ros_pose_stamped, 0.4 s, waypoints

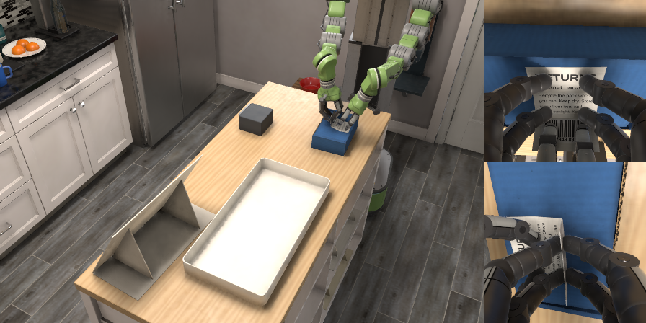R 633 -82 981, 3 24 -97, -9 -97 -24, 0, tips 19 -7 146, 18 4 146, -18 5 147, -18 -5 147. L 636 -27 970, -4 -37 -93, 100 -9 0, 24, tips 18 20 146, 18 -21 146, -18 -21 147, -18 21 147. Base. Camera 2332 128 2133, -72 -26 -64, -34 94 -1
right_pose: {position: {x: 0.6329, y: -0.0825, z: 0.9807}, orientation: {x: -0.991, y: 0.049, z: -0.007, w: 0.121}}
right_gripper: {position: 0.0000}
right_thumb: {thumb_x: 0.0186, thumb_y: -0.0071, thumb_z: 0.1456}
right_index: {index_x: 0.0184, index_y: 0.0036, index_z: 0.1462}
right_middle: {middle_x: -0.0184, middle_y: 0.0050, middle_z: 0.1466}
right_ring: {ring_x: -0.0184, ring_y: -0.0054, ring_z: 0.1467}
left_pose: {position: {x: 0.6362, y: -0.0267, z: 0.9695}, orientation: {x: 0.726, y: 0.660, z: -0.142, w: 0.129}}
left_gripper: {position: 0.0244}
left_thumb: {thumb_x: 0.0185, thumb_y: 0.0199, thumb_z: 0.1459}
left_index: {index_x: 0.0184, index_y: -0.0205, index_z: 0.1459}
left_middle: {middle_x: -0.0184, middle_y: -0.0207, middle_z: 0.1467}
left_ring: {ring_x: -0.0184, ring_y: 0.0209, ring_z: 0.1467}
base: {forward: 0.0000, left: 0.0000, turn_left: 0.000}

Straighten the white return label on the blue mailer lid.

right_pose: {position: {x: 0.6333, y: -0.0844, z: 0.9804}, orientation: {x: -0.991, y: 0.048, z: -0.007, w: 0.121}}
right_thumb: {thumb_x: 0.0185, thumb_y: -0.0084, thumb_z: 0.1457}
right_index: {index_x: 0.0184, index_y: 0.0048, index_z: 0.1463}
right_middle: {middle_x: -0.0184, middle_y: 0.0061, middle_z: 0.1467}
right_ring: {ring_x: -0.0184, ring_y: -0.0066, ring_z: 0.1468}
left_pose: {position: {x: 0.6357, y: -0.0264, z: 0.9633}, orientation: {x: 0.726, y: 0.661, z: -0.145, w: 0.128}}
left_gripper: {position: 0.0275}
left_thumb: {thumb_x: 0.0186, thumb_y: 0.0216, thumb_z: 0.1468}
left_index: {index_x: 0.0184, index_y: -0.0217, index_z: 0.1469}
left_middle: {middle_x: -0.0184, middle_y: -0.0210, middle_z: 0.1468}
left_ring: {ring_x: -0.0184, ring_y: 0.0213, ring_z: 0.1469}
base: {forward: -0.0002, left: -0.0001, turn_left: 0.000}
